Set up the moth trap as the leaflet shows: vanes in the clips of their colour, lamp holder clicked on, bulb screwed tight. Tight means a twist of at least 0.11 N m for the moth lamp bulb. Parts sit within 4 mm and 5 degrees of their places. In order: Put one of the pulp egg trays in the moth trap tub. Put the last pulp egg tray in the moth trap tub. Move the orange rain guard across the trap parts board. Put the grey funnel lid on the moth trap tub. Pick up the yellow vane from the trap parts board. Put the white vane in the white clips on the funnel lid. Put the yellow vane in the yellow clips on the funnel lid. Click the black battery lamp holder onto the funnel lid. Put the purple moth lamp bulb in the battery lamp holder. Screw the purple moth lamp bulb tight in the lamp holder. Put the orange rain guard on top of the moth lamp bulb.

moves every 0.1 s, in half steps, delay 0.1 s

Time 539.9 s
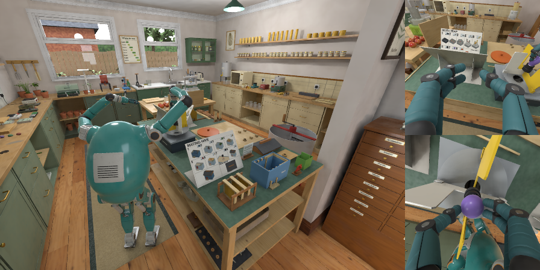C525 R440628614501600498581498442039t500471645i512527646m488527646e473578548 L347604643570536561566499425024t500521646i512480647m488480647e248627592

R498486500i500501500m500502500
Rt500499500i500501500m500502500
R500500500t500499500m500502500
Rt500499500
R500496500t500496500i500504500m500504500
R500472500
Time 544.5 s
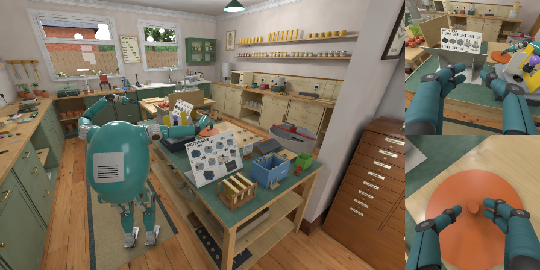C525 R517684673510577563599501484039t500471646i512527646m488527646e486642566 L347604643570536561566499425024t500521646i512480647m488480647e248627592

R501522504
R502514502t500500499
hold
hold
Rt500504500i500496500m500496500
Rt500511500i500488500m500488500
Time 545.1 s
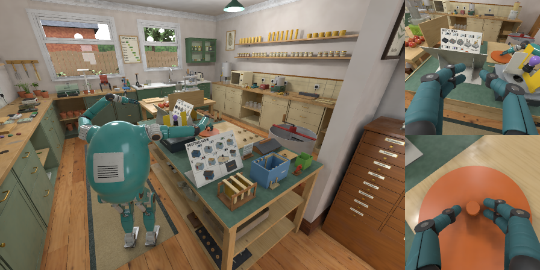C525 R517688674510577563599501484040t500471645i512528646m488528646e486644567 L347604643570536561566499425024t500521646i512480647m488480647e248627592

Rt500511500
Rt500501500i500499500m500499500
Rt500504499i500497499m500497499
Rt500509497i500494498m500494498
Rt500512496i500490497m500490497
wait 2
R500484500
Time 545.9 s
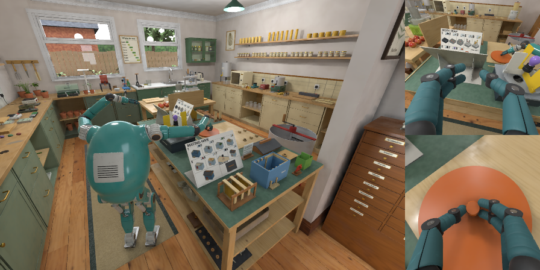C525 R517688674510577563599500484019t500482645i512518646m488517646e486644567 L347604643570536561566499425024t500521646i512480647m488480647e248627592

R500470500
R500456500t500511496i500491497
R500454500
R500448500m500491497
R500448500
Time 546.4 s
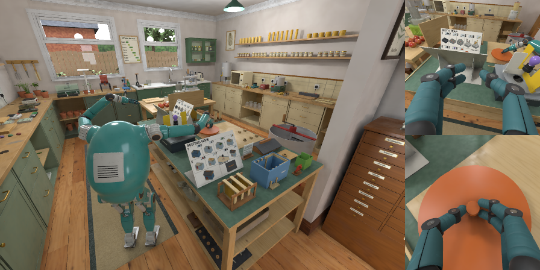C525 R517677674510577563599500484019t500482645i512518646m488517646e486639567 L347604643570536561566499425024t500521646i512480647m488480647e248627592

R500464498
hold
R500498500
hold
R498494500
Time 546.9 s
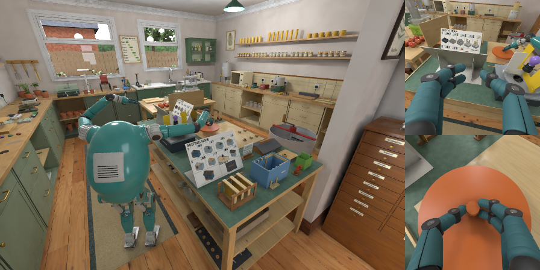C525 R517673674510577563599500484019t500482645i512518646m488517646e486637567 L347604643570536561566499425024t500521646i512480647m488480647e248627592

R489472492
R480442483
R473416476500498500500e515448468
R466404470
R463398468
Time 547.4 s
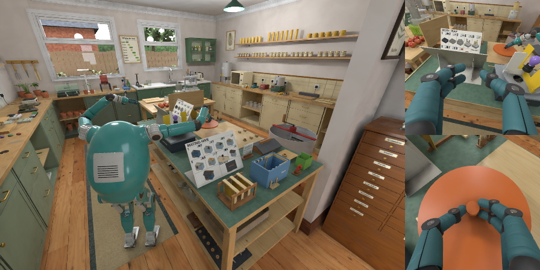C525 R511656669510577563599500484019t500482645i512518646m488517646e489627561 L347604643570536561566499425024t500521646i512480647m488480647e248627592

R461398468500498500500
R459398467500496500500
R457402467500496502500
R453404466500494502500
R451406464500494500500
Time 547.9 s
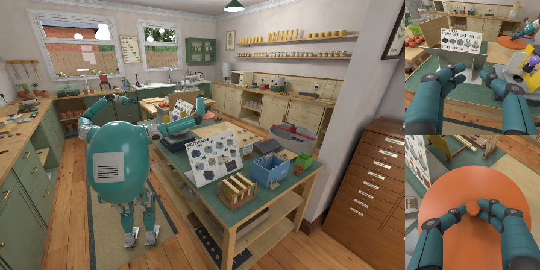C525 R500630660508577563599500487019t500482645i512518646m488517646e490612554 L347604643570536561566499425024t500521646i512480647m488480647e248627592

R445410461500494500500
R440416458500492500500
R434426455500488500500
R429434450500486500500
R421448445498484500500
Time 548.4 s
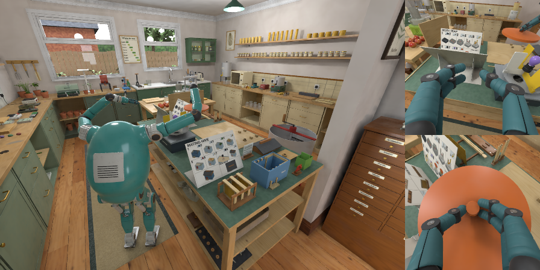C525 R485609650504577564600499495019t500482645i512518646m488517646e489606551 L347604643570536561566499425024t500521646i512480647m488480647e248627592

R416464440498482500500
R413482436500482502500
R413494434500480502500
R416504430498478500500
R414508428498478500500
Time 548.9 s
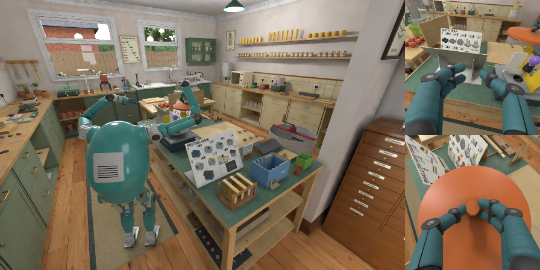C525 R460603631493577564599498513019t500482645i512518646m488517646e490615554 L347604643570537561566499425024t500521646i512480647m488480647e248627592

R417512424498478500500
R422512427498480500500e505514495
R439510440498484502500e504498484
R454506454498488502500e504498488
R475502476e500498498
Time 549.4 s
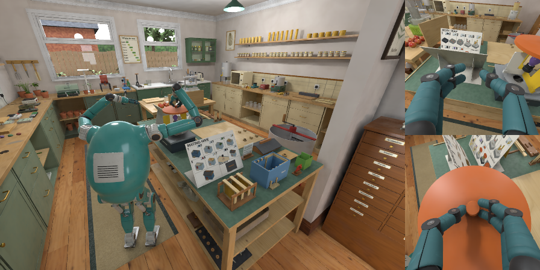C525 R442605615485577562596498527019t500482645i512518646m488517646e491618554 L347603643570536561566499425024t500521646i512480647m488480647e248627592

hold
R498500500
R500500500500498500500
hold
hold
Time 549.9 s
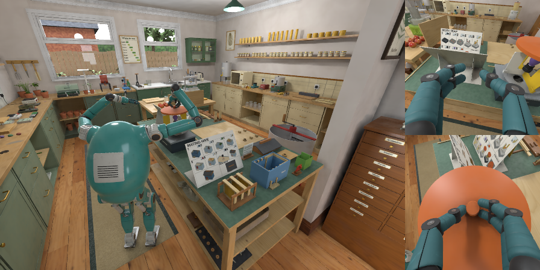C525 R440605613483577561596498529019t500482645i512518646m488517646e491618554 L347604643570536561566499425024t500521646i512480647m488480647e248627592

R498512500500500502500
R498526500
R500530502e504530503
R500526500e503518494
R500524500e506518489
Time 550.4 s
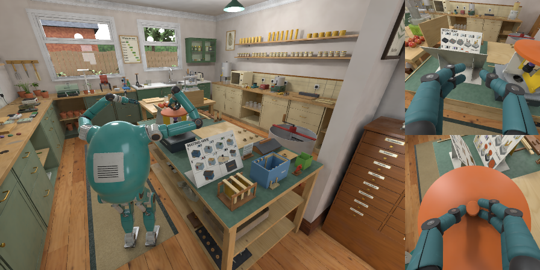C525 R440611613482577561596499529019t500482645i512518646m488517646e492623554 L347604643570536561566499425024t500521646i512480647m488480647e248627592

R500522500e503516494
R500512498e503510494
Re502506498
R500500500
hold
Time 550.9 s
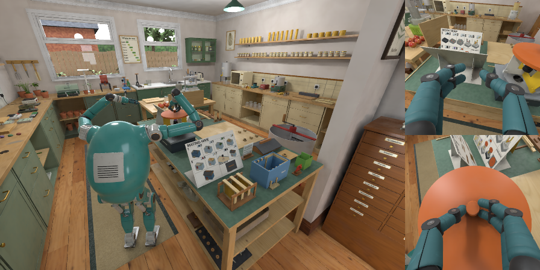C525 R440614613482577561596499529019t500482645i512518646m488517646e492626553 L347603643570536561566499425024t500521646i512480647m488480647e248626592

Rt500508497i500493498m500493498
Rt500503499i500498499m500498499
Rt500499500i500501500m500501500
Rt500498500i500502500m500502500
Rt500497500i500503500m500503500
R500500500t500496500i500504500m500504500
Rt500495500i500505500m500506500
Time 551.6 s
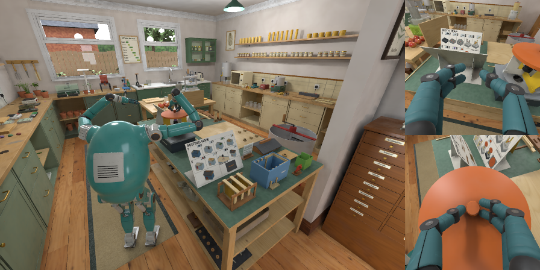C525 R440614613482577561596499529026t500478645i512521646m488521646e492626553 L347604643570536561566499425024t500521646i512480647m488480647e248627592

Rt500496500i500504500
Rt500497500i500503500
hold
R500498500t500497500i500503500m500503500
R500482500
R500462498
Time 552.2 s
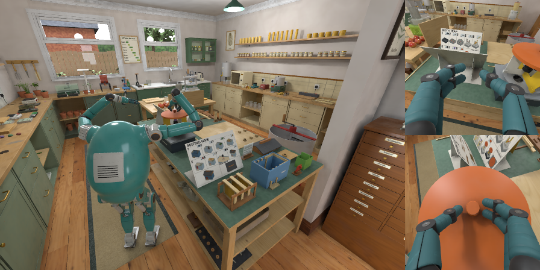C525 R440614613482577561596499529037t500472645i512526646m488527646e492624553 L347604643570536561566499425024t500521646i512480647m488480647e248627592

R497446495
R490438486
R476446462
R460458435
R450464419
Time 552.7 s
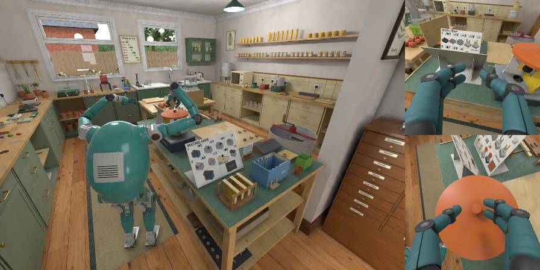C525 R436600607483577561596499529040t500471645i512528646m488528646e490610550 L347604643570536561566499425024t500521646i512480647m488480647e248627592

R445466414
R445466414
R446468417
R456474430
R469482451
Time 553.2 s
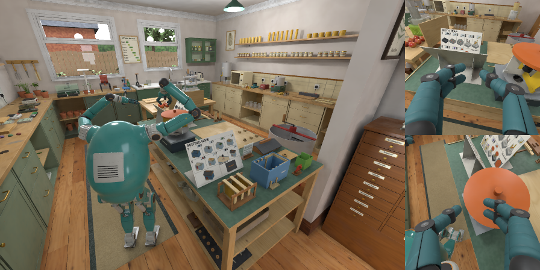C525 R422591585483577562596498528040t500471645i512528646m488528646e486595543 L347604643570536561566499425024t500521646i512480647m488480647e248627592

R484490475
hold
R500500500
hold
hold
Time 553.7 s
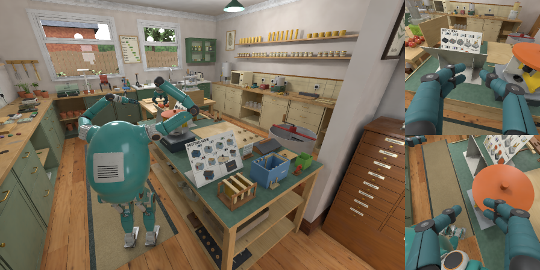C525 R419589581483577561596498529040t500471645i512528646m488528646e485593541 L347604643570536561566499425024t500521646i512480647m488480647e248627592

hold
hold
hold
hold
hold
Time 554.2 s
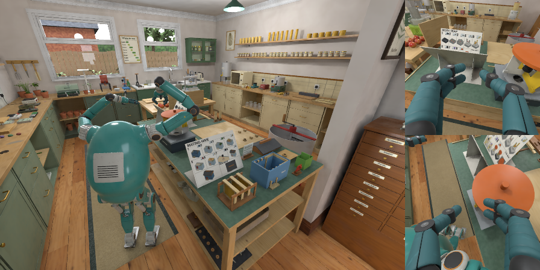C525 R419589581483577561596498529040t500471645i512528646m488528646e485593541 L347604643570536561566499425024t500521646i512480647m488480647e248627592

hold
hold
hold
hold
hold
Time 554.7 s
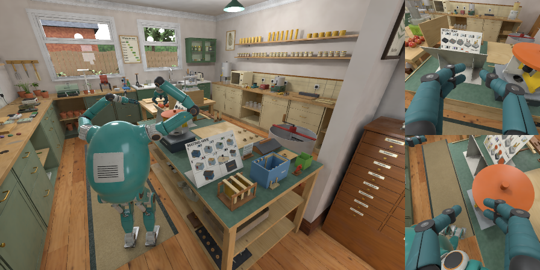C525 R419589581483577561596498529040t500471645i512528646m488528646e485593541 L347604643570536561566499425024t500521646i512480647m488480647e248627592

done
